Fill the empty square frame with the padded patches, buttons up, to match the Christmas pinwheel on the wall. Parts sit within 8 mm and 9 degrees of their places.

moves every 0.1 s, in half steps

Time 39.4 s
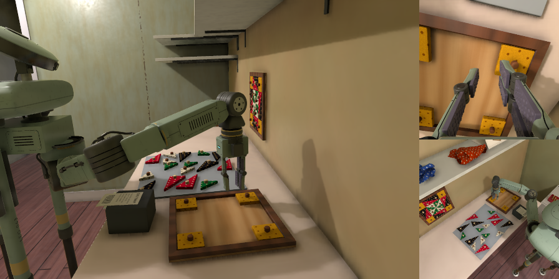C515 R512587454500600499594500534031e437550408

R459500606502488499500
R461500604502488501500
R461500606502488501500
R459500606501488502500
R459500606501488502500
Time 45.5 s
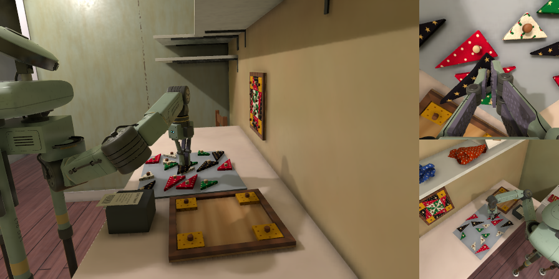C515 R471584498501600500565499576005e443548416

R510500388e427494424
R509500391e430502434
R510500395e428502441
R513500392e424494448
R510498390498502501500e429502453
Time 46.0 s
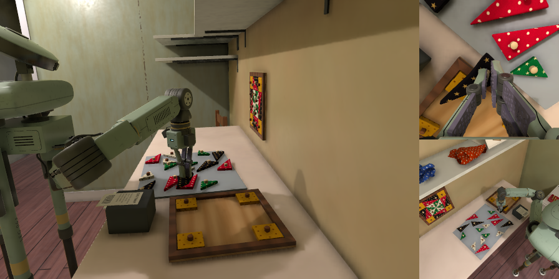C515 R474584468500600500565499576005e423548397

R509502393e431500460
R510504390e429492467
R510506397e439500472
R509508414500500500500e456512478
R508516429e462504484
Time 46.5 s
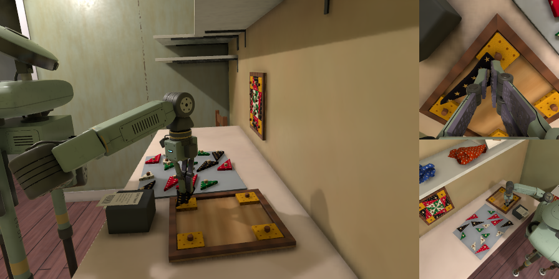C515 R476585444500600500565500576005e407550389

R505518448e467488493
R503512474e479484498
hold
R500500500
hold
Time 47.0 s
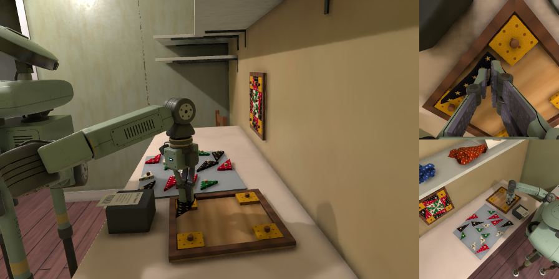C515 R477588435500600500565500576005e402548388

hold
hold
R501516502
R501530502
R501534502
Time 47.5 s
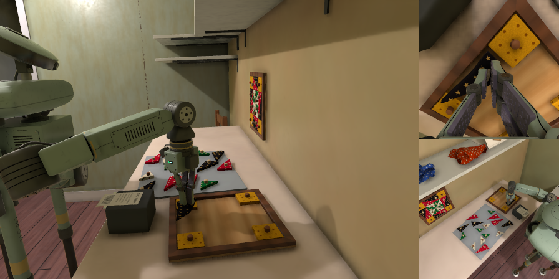C515 R477591435500600500565500576005e402549387

R500526500
R500520500
R500516500
R496512501
R494506502
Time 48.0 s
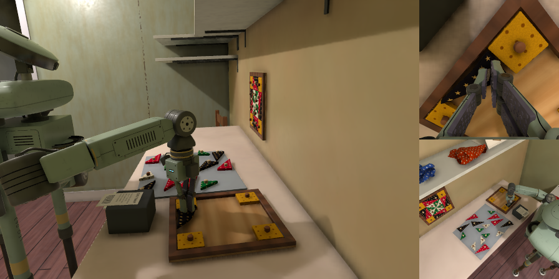C515 R477597435500600500565500576005e402552386

hold
hold
hold
R498500501500500500517
hold
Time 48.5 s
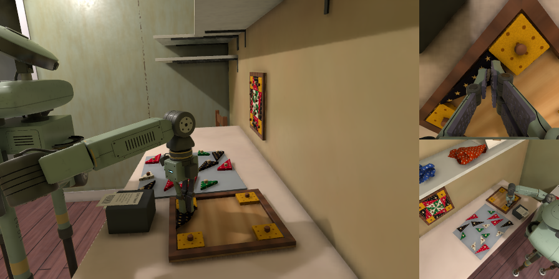C515 R476597435500600500565500576005e402552386

hold
hold
hold
hold
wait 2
R509480501
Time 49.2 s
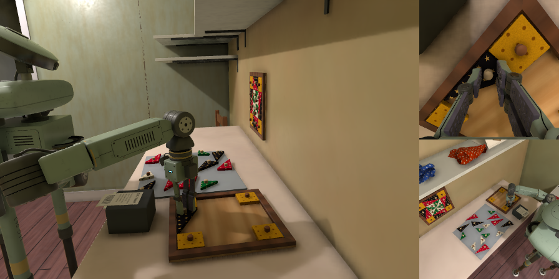C515 R476597435500600500566500576023e402552386

R516462504500502500500
R510458512500506500500
R498468521500510500509
R482476537500514500500
R468486552500518500500
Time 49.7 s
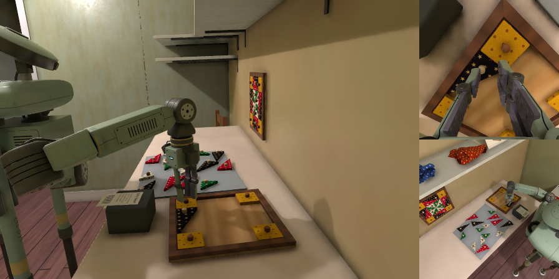C515 R476588440500600500571500571030e404547389

R459494563500518500500
R453498566500518500500
R448500570500518500500
R446500571501518502500e507488508
R431502569502520501500e505500503
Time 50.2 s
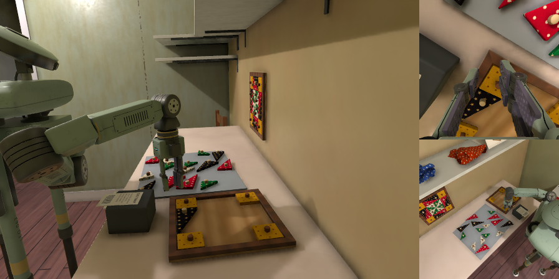C515 R465587455501600499580500559032e404541391

R414502568502520499500e494494502
R407504560500518500500e496498499
R406510556501518502500e504506499
R417516544503518503500e498504499
R432516531502516501500e497504497
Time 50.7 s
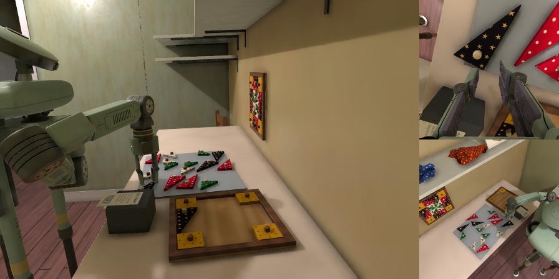C515 R441589473501600499590500543032e403540391

R458512515501510502500e501508496
R487506504501504502500e503508497
hold
hold
R498514501
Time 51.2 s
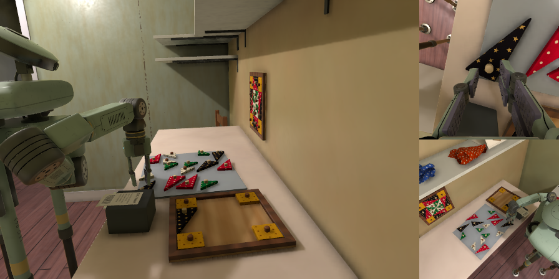C515 R435591475500600500592500539032e403541391

R496528499500502500486
R498530499
R499522498
R500510500
hold
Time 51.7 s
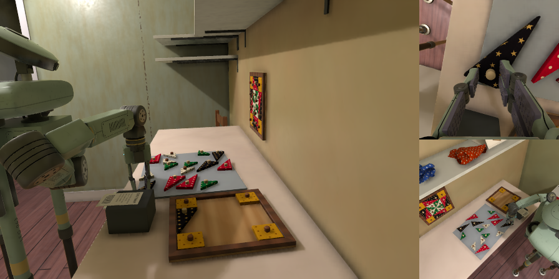C515 R435597474500600500593500538030e403543390

R500500500
R500500500500500500485
hold
hold
hold
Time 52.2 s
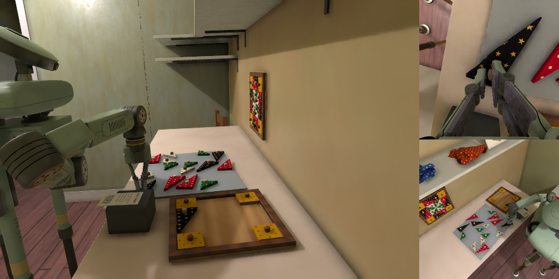C515 R435597474500600500593500538008e403543390

hold
hold
R523474501
R544450501
R546446494
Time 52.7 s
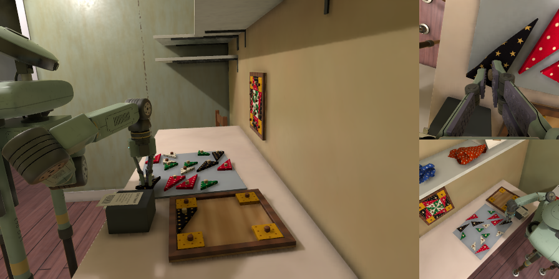C515 R439591475500600500593500538008e405541392

R539458484500498500500
R549470470500496500500
R566482461500494500500
R580492453e511516497
R585498449500496500500e515514500
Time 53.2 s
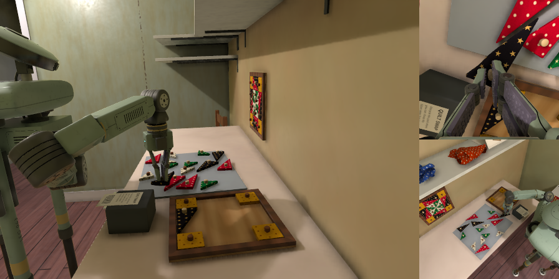C515 R457584465499600500591500541008e408543392

R587500448499494498500
R590502445499494498500
R589502448499496498500
R590500445498496499500
R590500445498494499500
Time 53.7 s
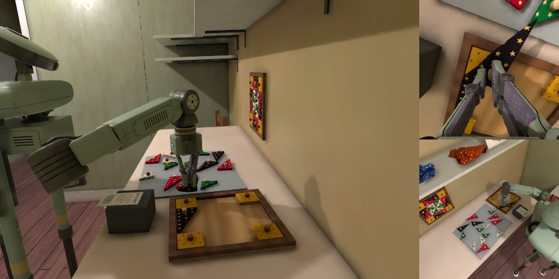C515 R481584451499600500589501545008e415548393

R591500447499494498500
R591500447
R591500447499496496500
R589502448497494497500
R590500445498494499500
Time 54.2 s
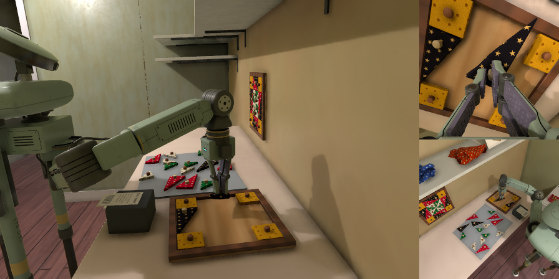C515 R504584437499600500587501549008e426550398

R590500445499496498500
R589504448499496498500
R582508452499494496500
R573510457
R558514465497496497500
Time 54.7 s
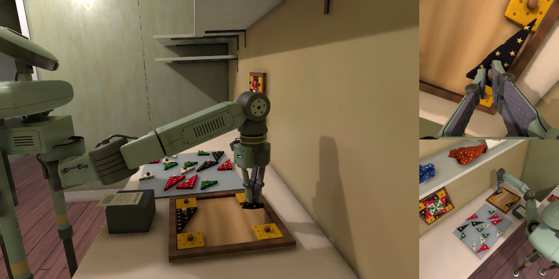C515 R525586424499600501585500552008e439552409

R542516475498494499500
R521512487
hold
hold
hold
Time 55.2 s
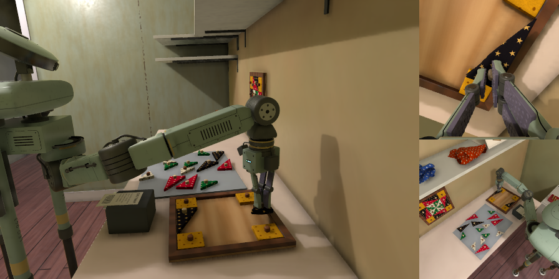C515 R529588422499600500584501554008e443553413

hold
R502516501499502498500
R502530501
R500534500500502500500
R500526500
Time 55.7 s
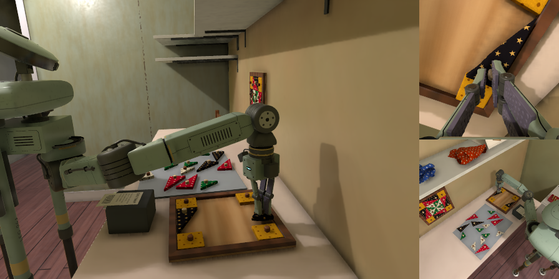C515 R529594422500600500585500553008e442555411

R500520500
R500516500
R504510499
R505504496
R506502498
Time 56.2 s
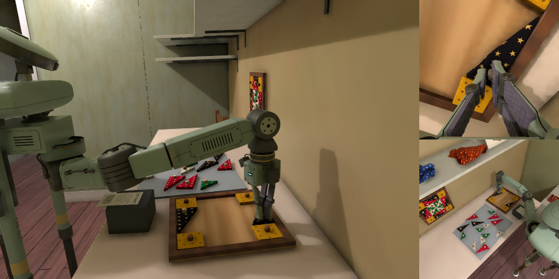C515 R530597421500600500585500553008e443557411

hold
hold
hold
R500498500500500500515
hold
R500500500
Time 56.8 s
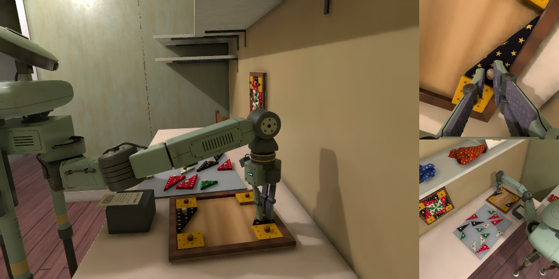C515 R530597421500600500585500553016e443557411

hold
hold
hold
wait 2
R500480500
R499462502
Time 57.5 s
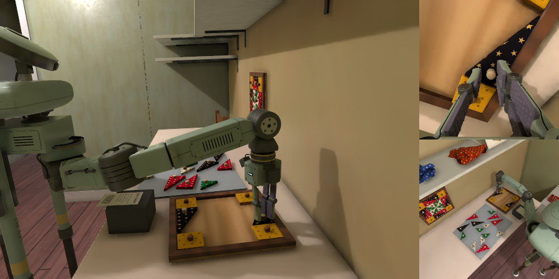C515 R530596421500600500585500553023e443557411

R495458516
R490470535500502500509
R483478562
R476484580
R471492597501502502500
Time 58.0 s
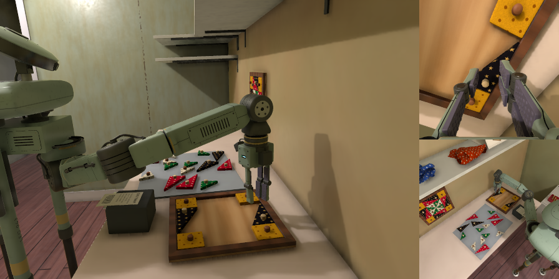C515 R527587433501600500585500553032e442552412

R469498605
R468500608
R467500610502502499500
R467500610502504499500
R468500608
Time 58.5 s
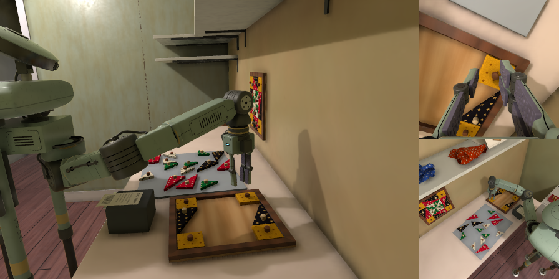C515 R518587462501600500586500550032e444551415

R469500610501502502500
R469500610
R467500610
R468500608502502499500
R468500608502504499500
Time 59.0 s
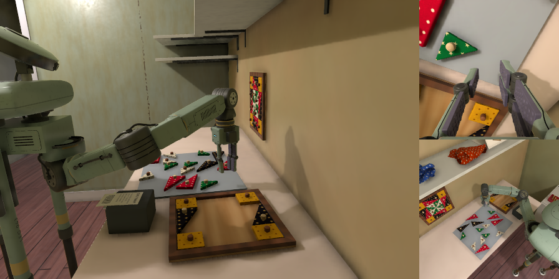C515 R509587491500600500587500549032e450548426

R469500610
R468500608
R468500608500502500500
R468502608
R468502608502502499500
